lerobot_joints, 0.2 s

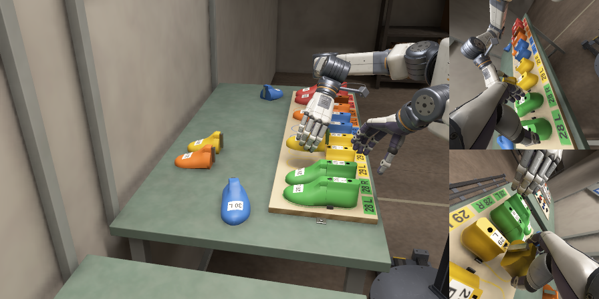R joints 64 61 -60 132 63 -67 2, 476 -170 79, 30 -16 -94, 50 87 1, 66, tips 15 8 125, 21 89 125, 4 88 125, -12 82 122, -27 84 109. L joints 94 49 -87 128 94 -50 -31, 422 40 114, 36 -10 -93, 22 97 -2, 83, tips 15 2 124, 21 -96 126, 4 -95 126, -12 -96 122, -27 -96 106. Torso joints 633. Base. Camera 1026 752 585, -26 -85 -45, -95 30 -2
{"right_j1.pos": 64.1, "right_j2.pos": 61.1, "right_j3.pos": -60.3, "right_j4.pos": 131.6, "right_j5.pos": 63.4, "right_j6.pos": -67.1, "right_j7.pos": 2.2, "right_grip.pos": 69, "right_thumb_x.pos": 15.1, "right_thumb_y.pos": 7.6, "right_thumb_z.pos": 124.8, "right_index_x.pos": 21.2, "right_index_y.pos": 89.4, "right_index_z.pos": 125.4, "right_middle_x.pos": 4.1, "right_middle_y.pos": 88.4, "right_middle_z.pos": 125.5, "right_ring_x.pos": -12.4, "right_ring_y.pos": 81.8, "right_ring_z.pos": 121.9, "right_little_x.pos": -27.5, "right_little_y.pos": 84.0, "right_little_z.pos": 109.0, "left_j1.pos": 93.8, "left_j2.pos": 48.8, "left_j3.pos": -87.5, "left_j4.pos": 127.5, "left_j5.pos": 93.8, "left_j6.pos": -49.9, "left_j7.pos": -30.6, "left_grip.pos": 86, "left_thumb_x.pos": 14.7, "left_thumb_y.pos": 2.4, "left_thumb_z.pos": 124.2, "left_index_x.pos": 20.7, "left_index_y.pos": -95.6, "left_index_z.pos": 125.7, "left_middle_x.pos": 3.9, "left_middle_y.pos": -95.5, "left_middle_z.pos": 125.7, "left_ring_x.pos": -12.4, "left_ring_y.pos": -96.4, "left_ring_z.pos": 121.7, "left_little_x.pos": -27.4, "left_little_y.pos": -96.5, "left_little_z.pos": 106.4, "t1.pos": 632.7, "forward.pos": 0.0, "left.pos": 0.0, "turn_left.pos": 0.0}

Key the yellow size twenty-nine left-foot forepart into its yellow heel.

{"right_j1.pos": 64.9, "right_j2.pos": 59.2, "right_j3.pos": -61.0, "right_j4.pos": 132.5, "right_j5.pos": 61.1, "right_j6.pos": -70.0, "right_j7.pos": 4.7, "right_grip.pos": 54, "right_thumb_x.pos": 17.9, "right_thumb_y.pos": 49.5, "right_thumb_z.pos": 115.3, "right_index_x.pos": 20.2, "right_index_y.pos": 63.0, "right_index_z.pos": 122.4, "right_middle_x.pos": 4.7, "right_middle_y.pos": 73.2, "right_middle_z.pos": 123.3, "right_ring_x.pos": -12.4, "right_ring_y.pos": 81.6, "right_ring_z.pos": 121.9, "right_little_x.pos": -27.5, "right_little_y.pos": 84.9, "right_little_z.pos": 109.4, "left_j1.pos": 93.8, "left_j2.pos": 48.9, "left_j3.pos": -87.4, "left_j4.pos": 127.5, "left_j5.pos": 93.9, "left_j6.pos": -49.8, "left_j7.pos": -30.8, "left_grip.pos": 86, "left_thumb_x.pos": 14.8, "left_thumb_y.pos": 2.2, "left_thumb_z.pos": 124.1, "left_index_x.pos": 21.5, "left_index_y.pos": -96.3, "left_index_z.pos": 125.5, "left_middle_x.pos": 3.9, "left_middle_y.pos": -95.2, "left_middle_z.pos": 125.3, "left_ring_x.pos": -12.3, "left_ring_y.pos": -96.6, "left_ring_z.pos": 121.7, "left_little_x.pos": -27.3, "left_little_y.pos": -96.5, "left_little_z.pos": 106.5, "t1.pos": 632.8, "forward.pos": 0.0, "left.pos": 0.0, "turn_left.pos": 0.0}
